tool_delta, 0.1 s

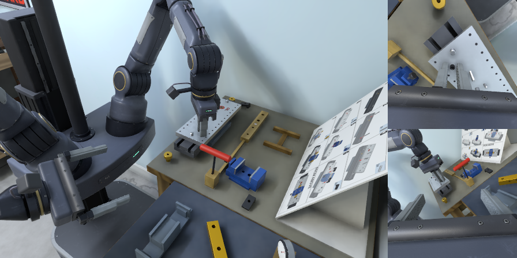R -161 398 369, 78 17 60, 50 40 -77, 110. L 33 474 622, 1 100 1, -22 -1 97, 16. Base. Camera 547, 1 60 80, 100 -2 0

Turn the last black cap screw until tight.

R500500500500500500500 L500500500500500500505 B500500500
